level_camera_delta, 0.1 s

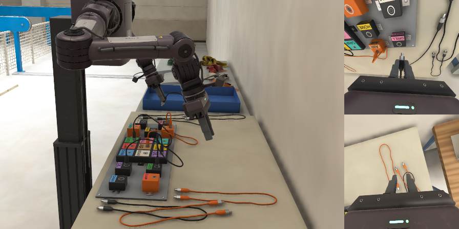R 120 418 1119, 36 93 -8, -23 0 -97, 25. L -35 523 1887, 45 87 -20, 28 7 96, 13. Base. Camera 670, 1 31 95, 100 -2 0

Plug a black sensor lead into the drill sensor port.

R501500500500500500500 L503504495498501487487 B500500500
